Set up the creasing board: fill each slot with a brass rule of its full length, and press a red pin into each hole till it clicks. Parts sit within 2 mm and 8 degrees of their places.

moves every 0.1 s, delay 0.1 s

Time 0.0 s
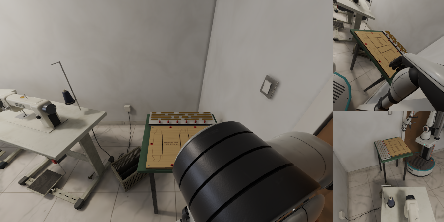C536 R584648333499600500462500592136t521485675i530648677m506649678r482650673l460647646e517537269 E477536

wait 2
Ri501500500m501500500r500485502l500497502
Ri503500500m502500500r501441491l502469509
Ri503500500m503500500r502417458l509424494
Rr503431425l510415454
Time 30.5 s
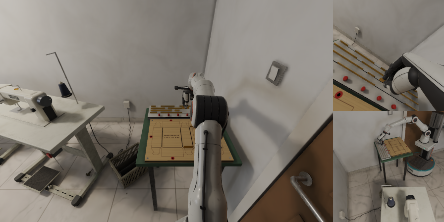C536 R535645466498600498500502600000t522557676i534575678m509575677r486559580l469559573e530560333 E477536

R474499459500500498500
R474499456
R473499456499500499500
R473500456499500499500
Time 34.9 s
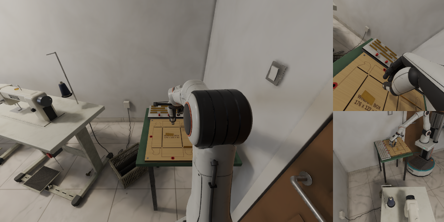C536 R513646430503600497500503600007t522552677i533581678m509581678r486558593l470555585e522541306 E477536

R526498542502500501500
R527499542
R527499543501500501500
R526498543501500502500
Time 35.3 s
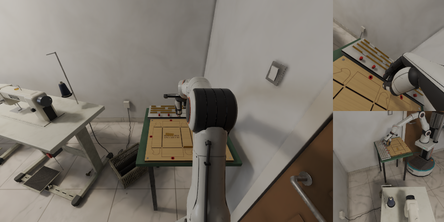C536 R523646447501600497500503600007t522552677i533581678m509581678r486558593l470555585e525547317 E477536

R525501540
R523505536
R518507529502501501500
R512506519
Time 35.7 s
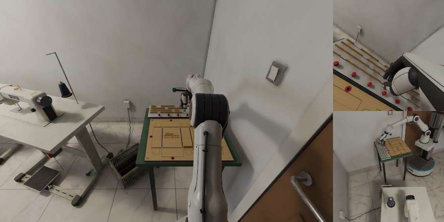C536 R534647465499600496499504600007t522552677i533581678m509581678r486558593l470555585e530559333 E477536

R505503510
R501500503
hold
hold
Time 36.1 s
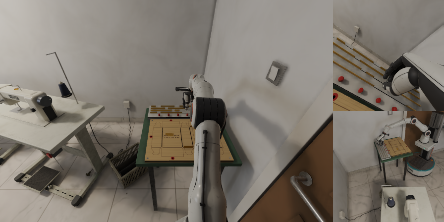C536 R537650470498600497500503600007t522552677i533581678m509581678r486558593l470555585e531565337 E477536

R499499499500500500500
hold
hold
R494496501
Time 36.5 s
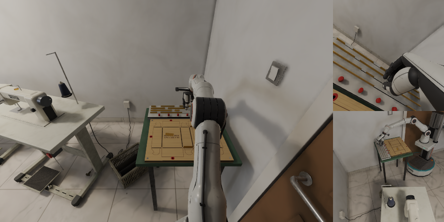C536 R537650470498600498500502600007t522552677i533581678m509581678r486558593l470555585e531565337 E477536

R487493504
R474492510
R463494514
R454496517
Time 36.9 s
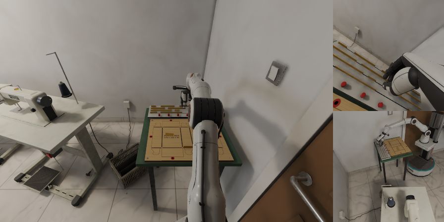C536 R529647474498600498500502600007t522552677i533581678m509581678r486558593l470555585e527568340 E477536

R452498518
R454499517
R460500515
R471502511
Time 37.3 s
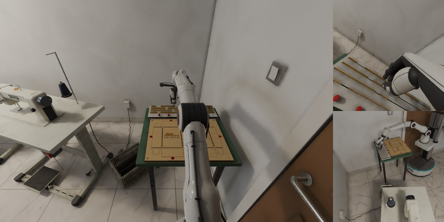C536 R511647481499600497500503600007t522552677i533581678m509581678r486558593l470555585e521576346 E477536

R482506506
R493510502
R498513500
R500512499
